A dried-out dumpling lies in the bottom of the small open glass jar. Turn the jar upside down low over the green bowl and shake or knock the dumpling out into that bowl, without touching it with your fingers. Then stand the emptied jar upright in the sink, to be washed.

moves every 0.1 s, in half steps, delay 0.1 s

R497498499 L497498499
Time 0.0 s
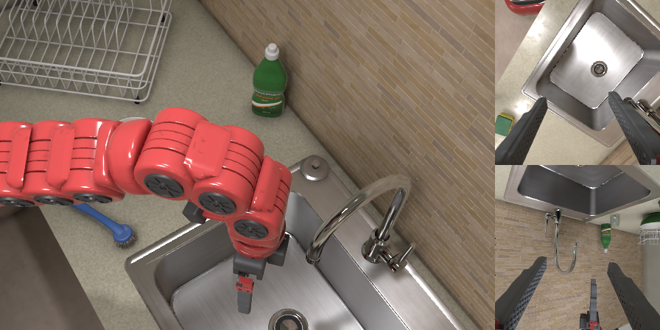C557 R494723272534538586408495539080e424716211 L503707336500600500525500597080e456645348

R497496499 L501502504497500497500
L509508508493498490500
L516516518488496481500
L526524527481494473500
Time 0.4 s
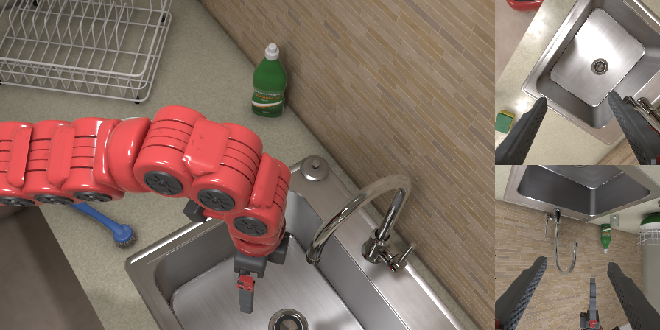C557 R494723272534538586408495539080e424716211 L505708337503600498525502597080e455646349

L525526532480494471500
L522520531483494474500
L517518526487494479500
Re502498499 L516512522489494480500e480548521
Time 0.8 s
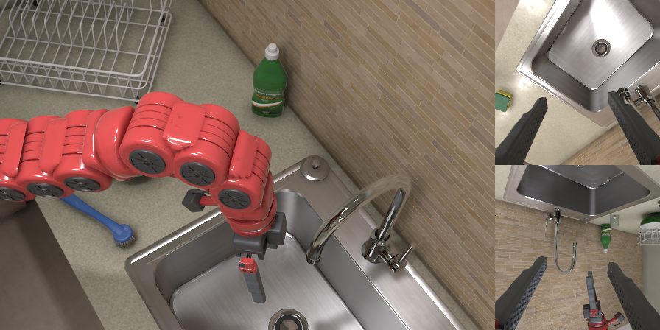C557 R494723273534538586408495539080e424715211 L509713342518597487522508597080e450656358

L517512520489494480500e489572504
L516512524489492480500e496594480
L512520532488488483500e499596471
L510524537488486483500e498584473
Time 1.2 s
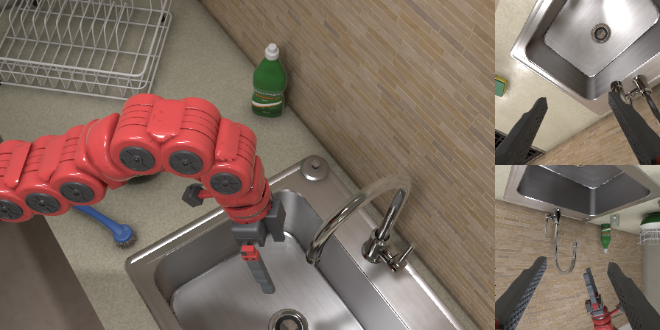C557 R494723273534538586408495539080e424715211 L513715347531593481519513597080e446671358

L512528544489484480500e491576473
L515534558489480474500e489580474
L514544577488472470500e491594473
L508556590488468470500e490604482
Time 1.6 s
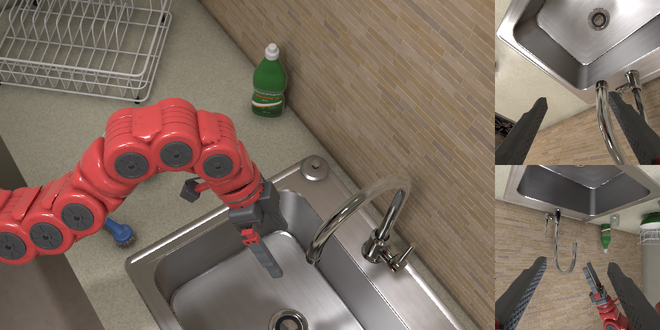C557 R494723273534538586408495539080e424715211 L515720355544587479511518598080e445681355

L503564600493464473500
L494570605496462476500
R497498499 L487570609499458477500
L479572610502458480500
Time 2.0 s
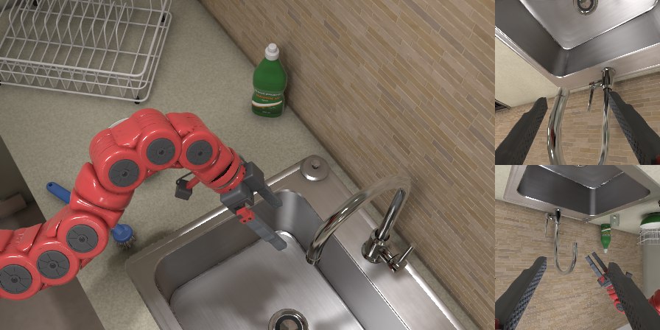C557 R494723273534538586408495539080e424715211 L516732372561578485494523597080e442698353

L469574611505458484500
L461576607508460487500
L454578605511460490500
L446578599513460494500
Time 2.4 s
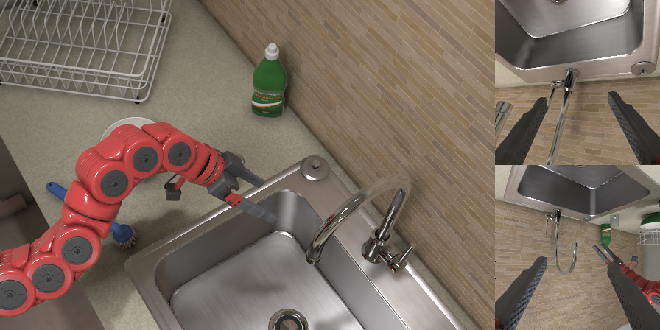C557 R494723272534538586408495539080e424715211 L511745391569572503473522594080e435711353

L439576597516460497500
L431574594517460501500
L423574588520464504500
L420570583521466508500
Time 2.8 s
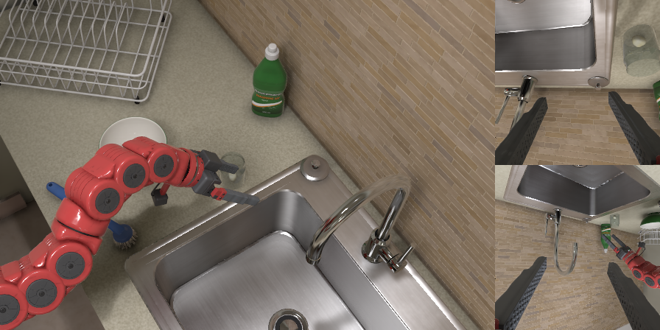C557 R494723272534538586408495539080e424715211 L500759408566571524452515587080e429723352

L423562573521470508500e471546482
L432552558518474509500
L449532544514480506500
L469516522
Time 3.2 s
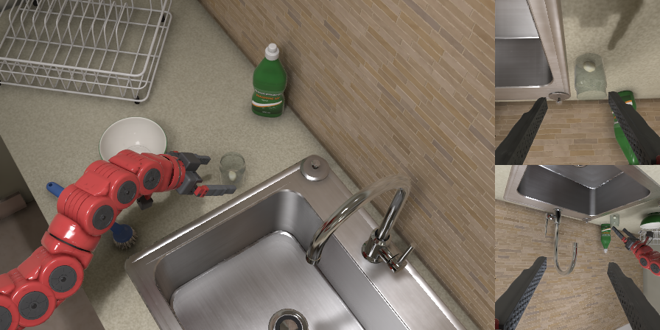C557 R494723272534538586408495539080e424715211 L488771420557570543438503578080e423732349

hold
hold
hold
hold
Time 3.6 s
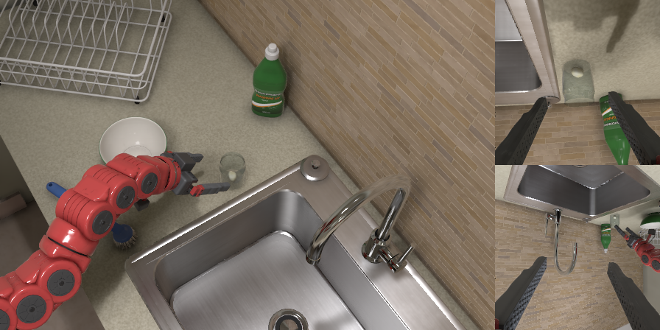C557 R494723272534538586408495539080e424715211 L485772422555570546435500576080e422734348

hold
L497496499
hold
L496494499
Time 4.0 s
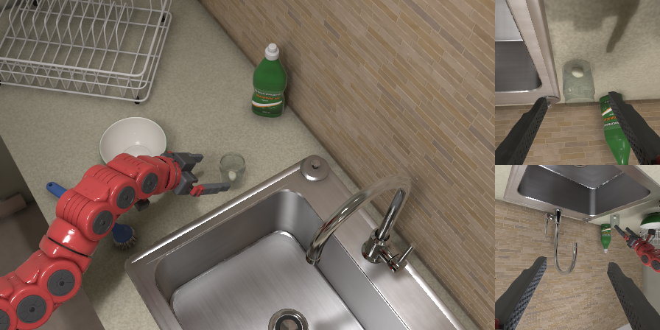C557 R494723272534538586408495539080e424715211 L485772422555570546435500576080e422734348

hold
L497496499
hold
hold
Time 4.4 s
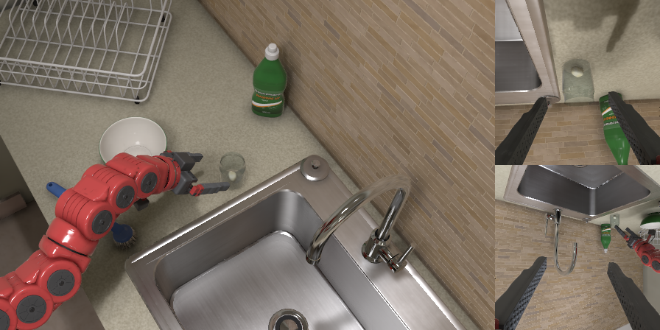C557 R494723272534538586408495539080e424715211 L485772422555570546435500576080e422733348

L507512508
L519526519
L536546533502500499500
L546558540
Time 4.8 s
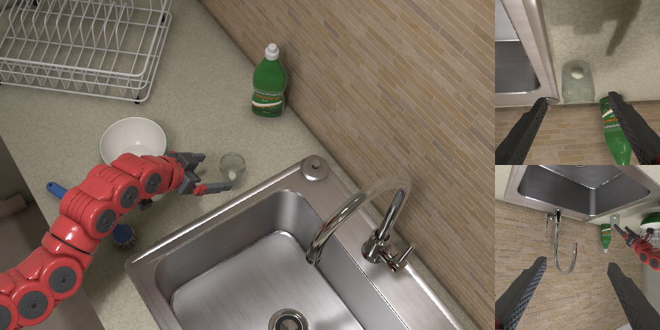C557 R494723272534538586408495539080e424715211 L487775423555570546435500576080e422734350

L550558543502500499500
L542554539
L531542532
L522532522
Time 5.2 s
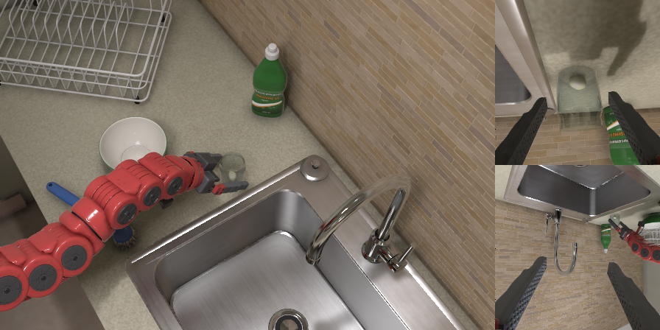C557 R494723272534538586408495539080e424715211 L496785431554569547435499576080e424735360

L511516515
hold
hold
L499496498
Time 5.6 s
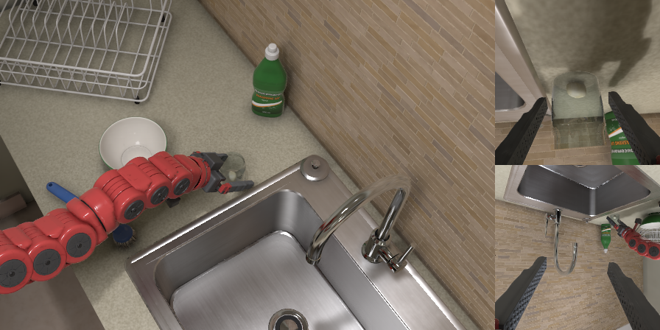C557 R494723273534538586408495539080e424715211 L498789433555569547435499576080e425734366

hold
L499496498500500500460
L497496499500500500460
L497496499500500500460
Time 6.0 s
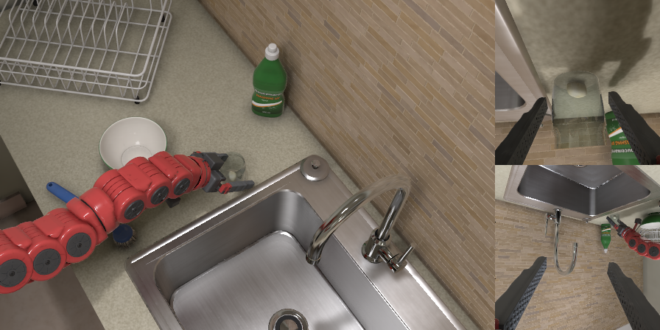C557 R494723272534538586408495539080e424715211 L498789433555569547435500576079e425734367

L497496499500500500460
L497496499500500500460
L497496499500500500490
L497494499500500500490
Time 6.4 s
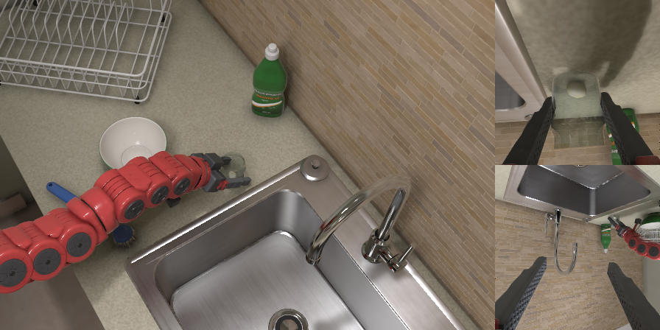C557 R494723272534538586408495539080e424715211 L498789433554570547435499576058e425734367

L497480499500500500490
L497460499
L497434499
L497418499
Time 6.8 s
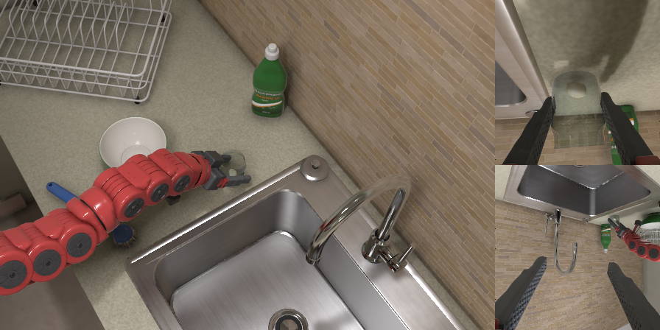C557 R494723273534538586408495539080e424715211 L498785433555570547435500576058e425734366

L497420499
L497432499
L499458498
L497478499
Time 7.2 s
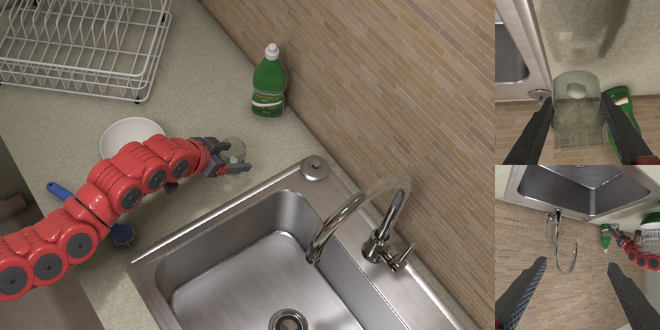C557 R494723272534538586408495539080e424715211 L498773433554570547435500576058e427730364

hold
hold
hold
L496494499506502506500
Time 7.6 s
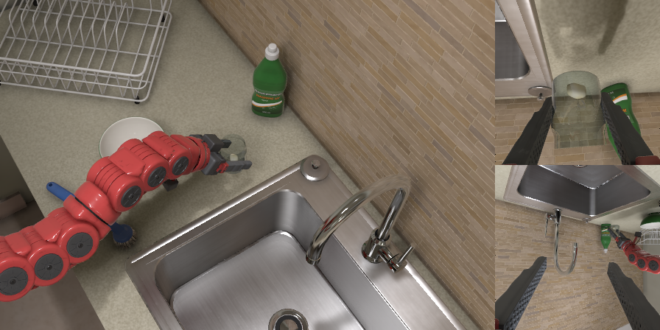C557 R494723273534538586408495539080e424715211 L498772433554570547435499576058e427729364

L492492502513506515500
L487490504523508526500
L479490507527508531500
L468490510530508534500
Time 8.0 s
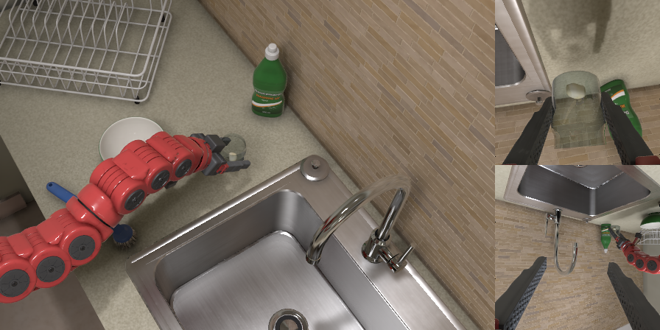C557 R494723272534538586408495539080e424715211 L497771434549570551438487578058e429728363

L460488513531510536500
L451488518531510536500e505506477
L444484520531510536500
L435482525531510536500
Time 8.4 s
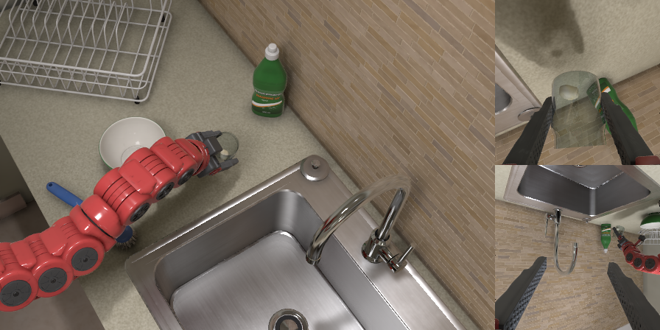C557 R494723273534538586408495539080e424715211 L491770436538570561449461576058e430730360

L427480528531510536500
L421476530533510536500
L416472531533510536500
L414472532533510536500
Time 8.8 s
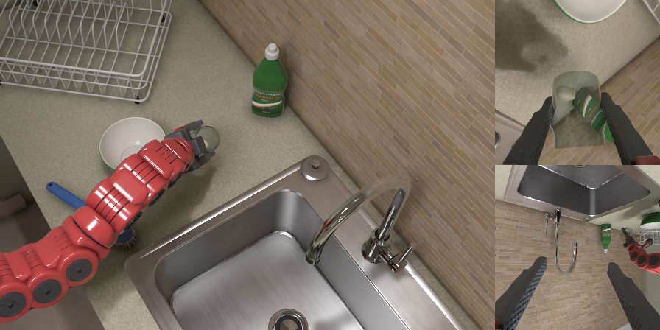C557 R494723272534538586408495539080e424716211 L479767441528565571464438570058e427733356

L412478533531508536500
L412480533531508536500
L414482532531508536500e454532494
L414488532531510536500e448534494
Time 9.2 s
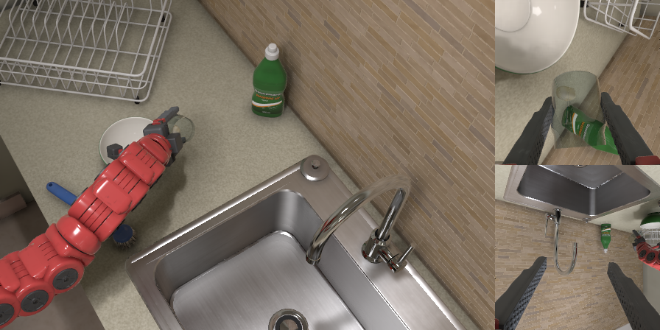C557 R494723272534538586408495539080e424716211 L464763447519556581483421558058e420738355

L414492532531510536500
L417490531532510534500
L419490528531510536500
L426492526531510536500
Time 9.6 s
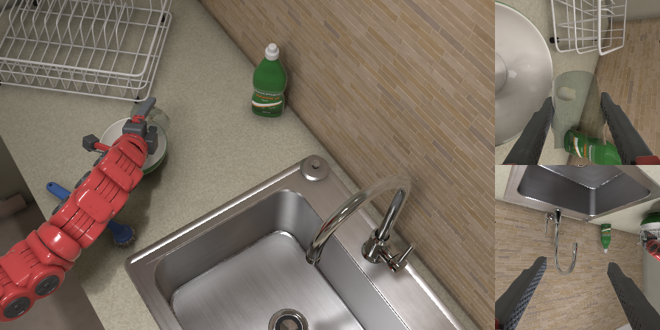C557 R494723272534538586408495539080e424715211 L450762453514544589505410543058e410744355

L435490525531510536500
L444490520532510534500
L452490515532510534500
L464484512530510534500
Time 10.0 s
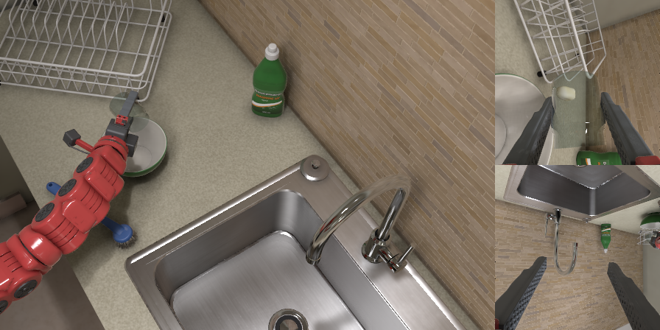C557 R494723273534538586408495539080e424715211 L438761457512527595529407523058e396750356

L471480509531510536500
L481476506531510536500
L489476504531510536500e473512500
L496476501530510534500
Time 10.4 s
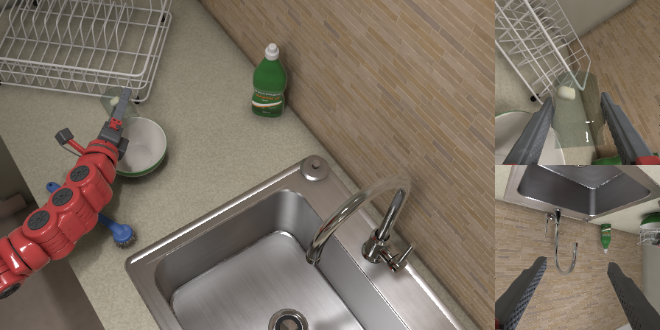C557 R494723272534538586408495539080e424715211 L435758459513512598550413504058e390753357

L498474501530510534500
L504476499530510534500
L508480498531510536500
L510482497531510536500
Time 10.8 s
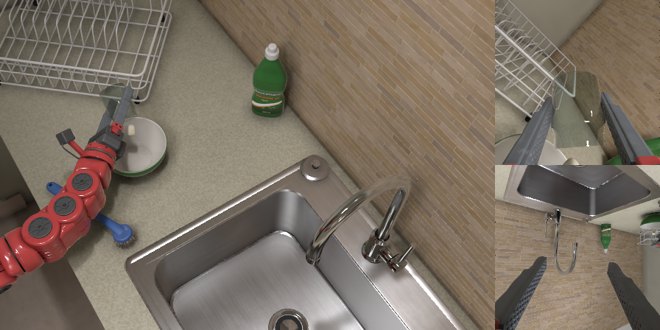C557 R494723272534538586408495539080e424715211 L435755459517500599565425488058e387754358

L513482496531510536500
L515486493530510534500
L515488493530510534500
L518488490530510534500
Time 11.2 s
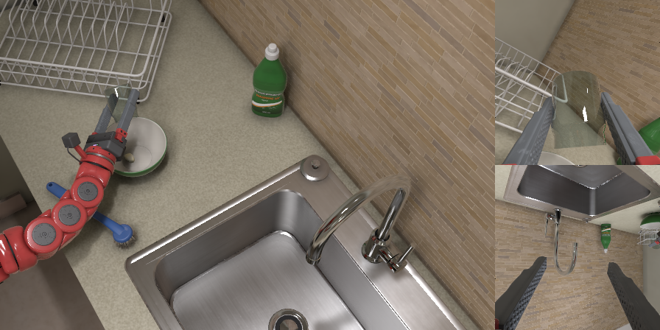C557 R494723272534538586408495539080e424715211 L438753458525486596578444472058e383754361

L517492488531510536500
L520490483531510536500
L521496481529510537500
L520494479528510535500
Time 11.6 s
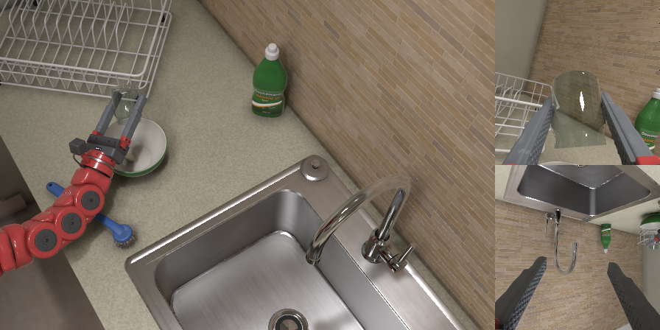C557 R494723272534538586408495539080e424715211 L441752456535475590585468459058e381753364

L519496479528510535500
L513496483527508531500
L511490488523508526500
L506470492
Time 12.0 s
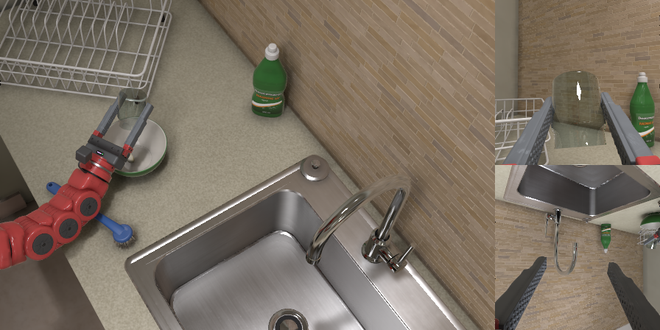C557 R494723272534538586408495539080e424715211 L445751453546469584587493450058e379753365

L501454496507502508500
L499476498
L497512499
L496510499
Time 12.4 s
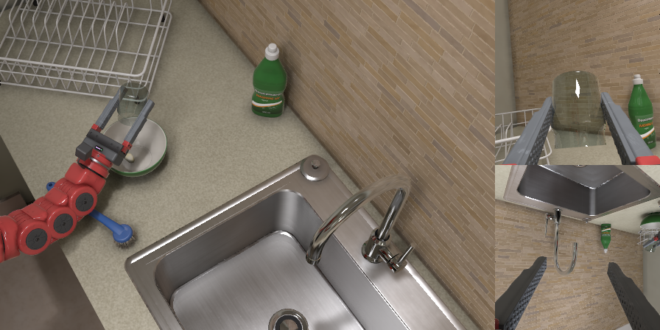C557 R494723272534538586408495539080e424715211 L446748453549468581586500449058e377751367

L499480498
L497486499
L495518497
L495534497
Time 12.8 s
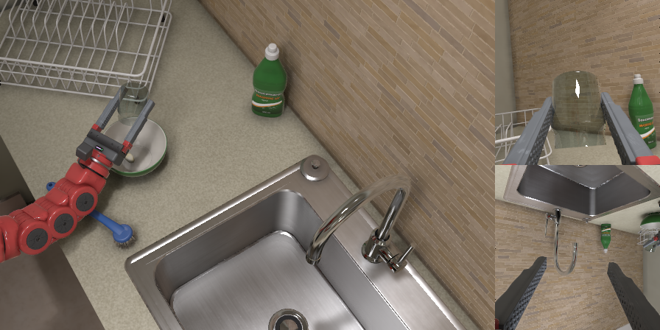C557 R494723272534538586408495539080e424715211 L445748453548468581586500449058e377751367

L499524498
hold
L499498498499500498500
hold
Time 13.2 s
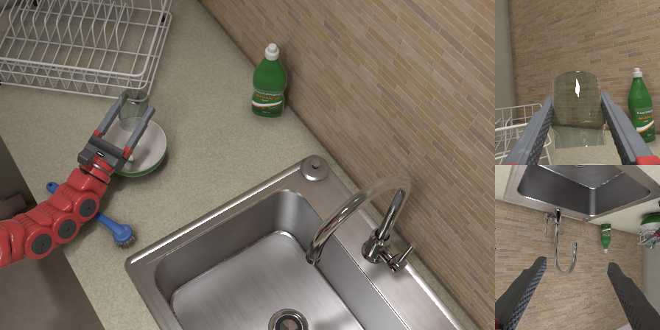C557 R494723273534538586408495539080e424715211 L446752453548468581586500449058e379752366

hold
L497494499494498494500
L496494501486496488500e504506486
L496494501476494478500
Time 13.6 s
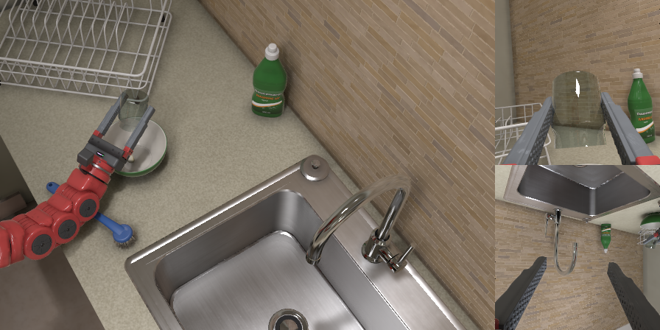C557 R494723272534538586408495539080e424715211 L445752453547468582586498450058e379752366

L492494502470492472500
L494494500467492469500
L492498501463490470500
L497496499465490469500
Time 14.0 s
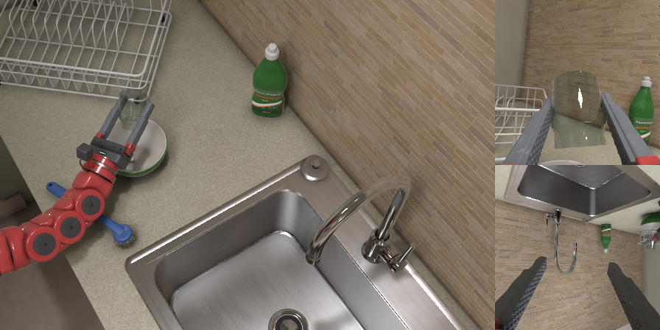C557 R494723272534538586408495539080e424715211 L445751453539477589586475456058e380754363

L501496496465490469500
L508498491465490469500
L516498484464492467500
L521500481464492467500
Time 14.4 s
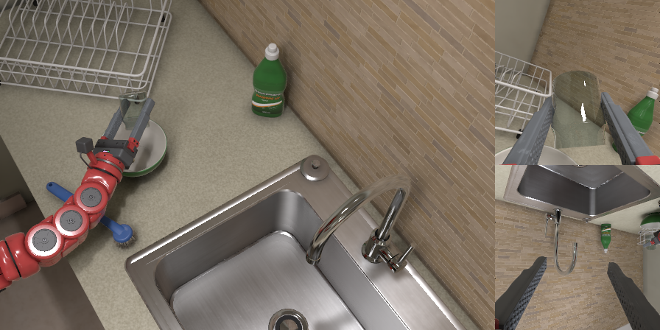C557 R494723272534538586408495539080e424715211 L446752452529493596581449472058e387754356

L528502476466490467500
L533508471465490469500
L541512464465490469500
L547516457465490469500
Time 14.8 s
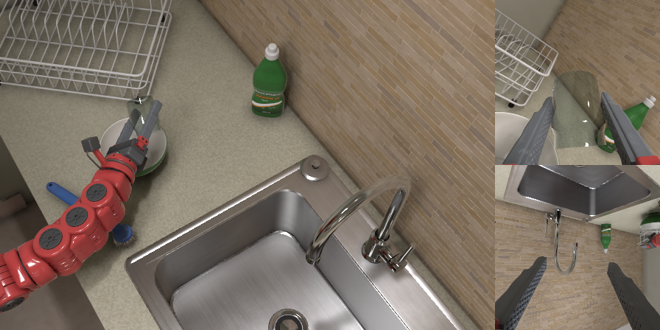C557 R494723272534538586408495539080e424715211 L451753448524506597572432487058e394753352

L554520453465490469500
L563518448465490469500
L568516444463490470500
L573516441462490468500
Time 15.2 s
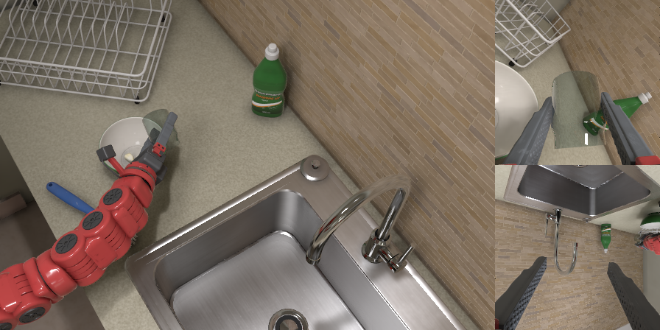C557 R494723272534538586408495539080e424715211 L461756440521522595559419506058e406750346

L576518436462490468500
L578518435464490467500
L580516434465490469500e576460467
L578518435465490469500
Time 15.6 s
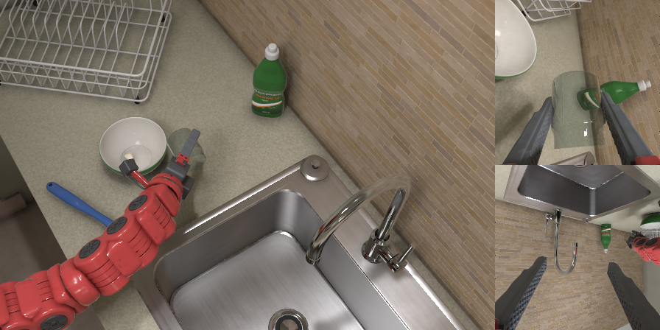C557 R494723272534538586408495539080e424715211 L476760428521541589539413530058e421743339

L580516434463490470500
L580514434464490467500
L577516433462490468500
L577516433462490468500
